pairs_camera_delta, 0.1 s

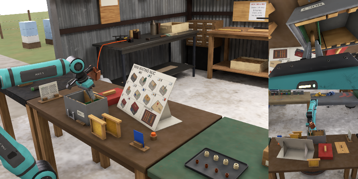R -243 42 1498, 31 78 55, -70 -20 69, 13. Base. Camera 673, -6 -94 -34

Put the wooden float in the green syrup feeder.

position x=+2 y=+33 z=+11 grip=-4 | base forward=+0 left=+0 turn_left=+0.0
